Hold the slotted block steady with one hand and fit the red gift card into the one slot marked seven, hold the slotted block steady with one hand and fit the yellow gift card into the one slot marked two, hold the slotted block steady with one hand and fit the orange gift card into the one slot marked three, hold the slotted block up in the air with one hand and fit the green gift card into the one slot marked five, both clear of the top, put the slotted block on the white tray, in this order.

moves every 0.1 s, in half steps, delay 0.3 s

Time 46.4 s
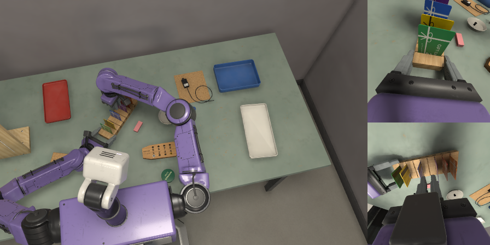C566 R433831424500600500547500588013e501764377 L418855396541550576588500453070e331806306

R508552516
R501538506
R500520500
R500508500
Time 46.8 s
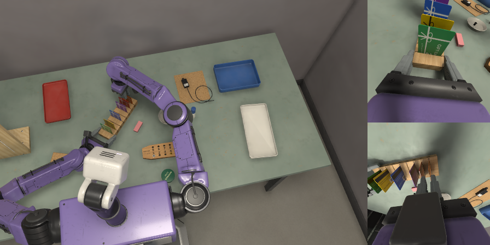C566 R439835435500600499547501588013e499769377 L418855397541550576588500453070e331807306

hold
hold
hold
R500500500500500500487
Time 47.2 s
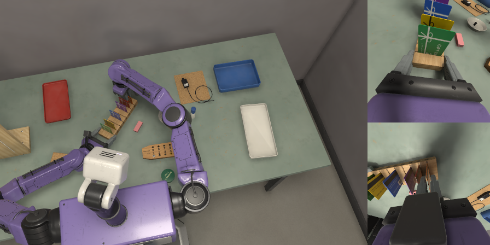C566 R439840436500600500547500588013e498771377 L418855397541550576588500453070e331807306

hold
hold
hold
hold
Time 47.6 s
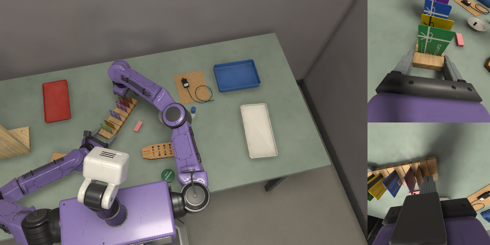C566 R440840436500600500547500588000e498771377 L418855397541550576588500453070e331807306

hold
R500484500
R500466500
R500434500
R500408498e507458496
R495390489e509454496
R487390472
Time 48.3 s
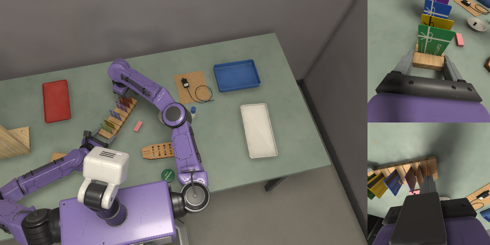C566 R439838436500600500547500588000e498770377 L418855397541550576588500453070e331807305

R471418443
R455450414
R444482394
R443502391e505476495
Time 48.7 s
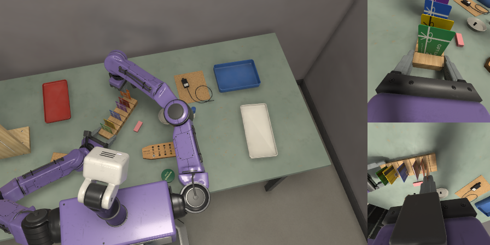C566 R438818433500600501547500588000e500759376 L418855397541550576588500453070e331807306

R451538405
R463570429
R479590458
R491588482e496542509
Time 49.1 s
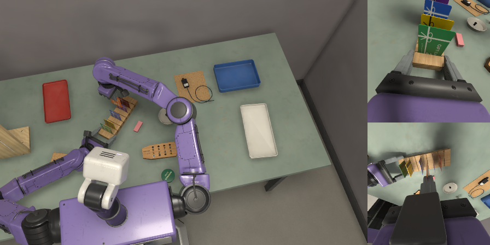C566 R430814418500600501547499588000e502754375 L418855397541550576588500453070e331807306

R497570495
R500548498
R500526500
hold
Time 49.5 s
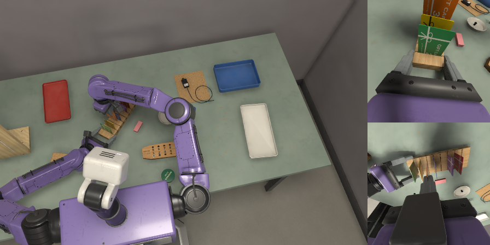C566 R425828408501600500547499588000e501758376 L418855396541550576588500453070e331807306

hold
hold
hold
R500502500
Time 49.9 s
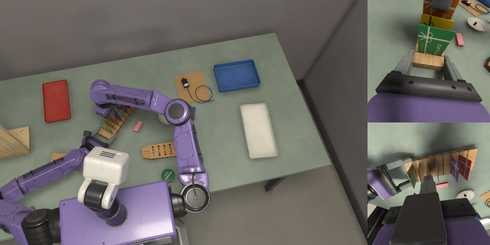C566 R425834408500600500547500588000e500762376 L418855397541550576588500453070e331806306

R500504500
R500508500
R500508500
R500510500
R500512500
R500512500
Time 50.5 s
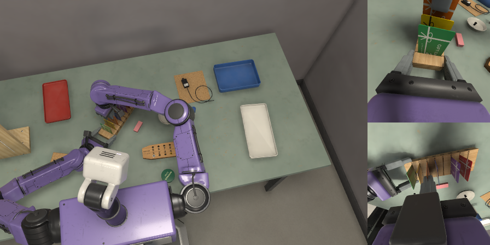C566 R425835408500600500547500588000e500762376 L418855397541550576588500453070e331807306

R500512500
R500512500
R500514498
R500514500
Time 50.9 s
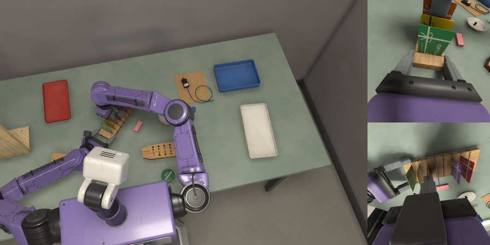C566 R425837408500600500547500588000e500763376 L418855397541550576588500453070e331807306

R502512500
hold
hold
R500500500
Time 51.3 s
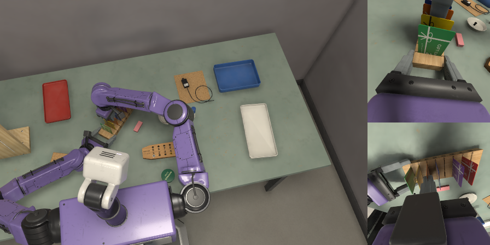C566 R425840408500600500547500588000e500764377 L418855397541550576588500453070e331807306

hold
hold
R500500500500500500513
hold
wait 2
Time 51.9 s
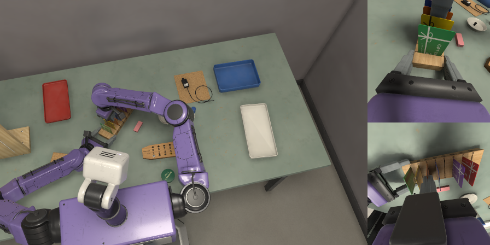C566 R425840408500600500547500588000e500764377 L418855397541550576588500453070e331807306

R500494500
R500484500
R496466493
R492450484e505478497
R480452464e499474494
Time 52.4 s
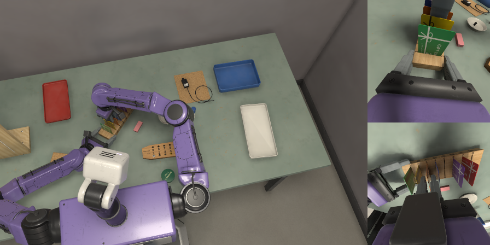C566 R425839408500600500547500588013e500764377 L418855397541550576588500453070e331807306

R469474442e488478493
R467508436e482492494
R477536456
R489548480
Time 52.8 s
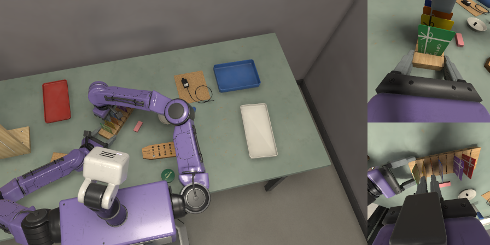C566 R423832404500600500547500588013e500760376 L418855397541550576588500453070e331807306

R499542494
R500526498
R500512500
R500504500
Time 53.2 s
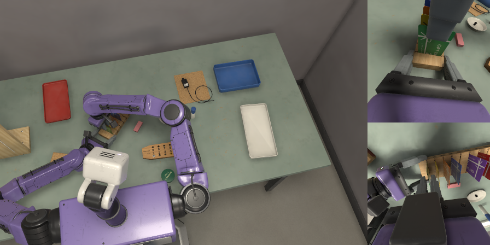C566 R419838397500600500547500588013e497761375 L418855396541550576588500453070e331807306

hold
hold
hold
R500500500500500500487
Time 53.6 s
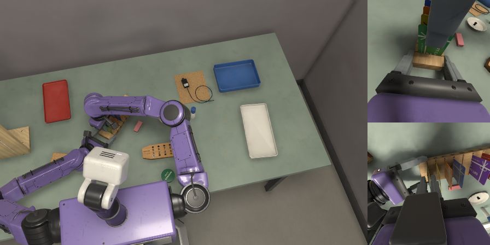C566 R419840397500600500547500588013e496762376 L418855397541550576588500453070e331807306

hold
hold
hold
hold
hold
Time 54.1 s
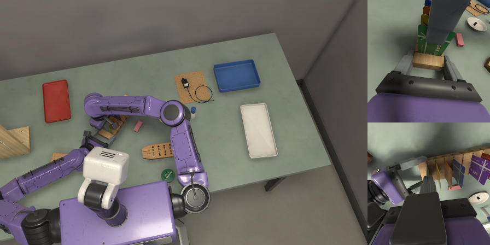C566 R419840397500600500547500588000e497762376 L418855396541551576588500453070e331807306

R500484500 L500498500502500500512
R500466500
R500432500e509470496
R502408501e513458493 L502500500
R507388511e514452490 L506500509
R513388526e514452488 L511500520501500498500
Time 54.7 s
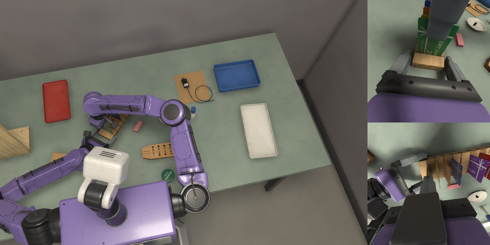C566 R419837397500600500547500588000e497761375 L418855397541550576588500453082e331807305

R528414555e515472494 L517500535505500497500
R544446582e517494502 L520500545507500496500
R548474593 L525502549507500496500
R545488586 L525500551507500496500
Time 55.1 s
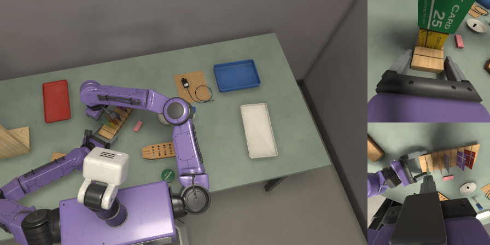C566 R420818400500600500547500588000e499753374 L420855399541549577588500453082e332807307

R535494563 L522500544
R523496542 L515500535506500499500
R512498522 L510502522
L507506511
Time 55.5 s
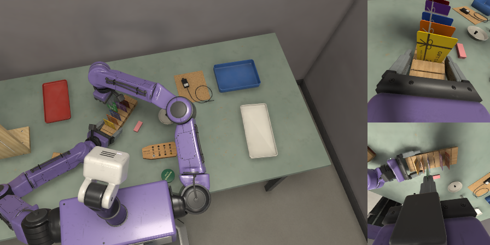C566 R428812415500600500547500588000e501753374 L424855408542545579588500453082e337811312

hold
hold
hold
hold
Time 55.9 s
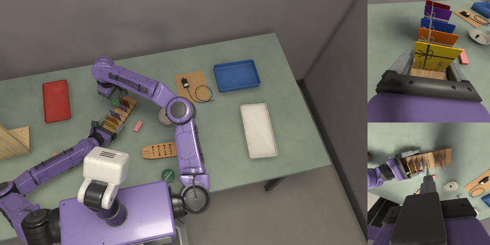C566 R430812419500600500547500588000e502754375 L426855411543543580588500453082e340813315

L500502502502498500476
hold
hold
hold
L500500500
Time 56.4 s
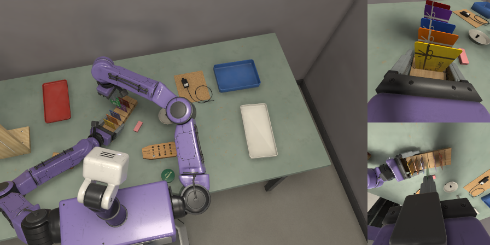C566 R430812419500600500547500588000e502754375 L426855411543543580588500453073e340813315

L500496500
R500502502 L500486500
R500504500 L500474502
R500504500 L502458501
R502506500 L502448500
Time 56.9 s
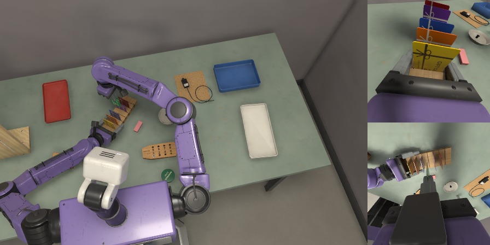C566 R430812419500600500547500588000e502754375 L426855411542543580588500453074e340813315

R502506500 L500438498
R502506500 L500436498
R500506500 L500440500
L502450500
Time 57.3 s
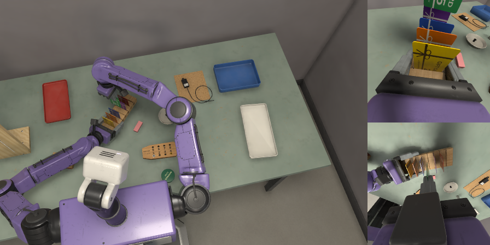C566 R430813419500600500547500588000e501754375 L426850412542543580589500453074e338810316

L500460500
R500502498 L500470500
L500482500
hold
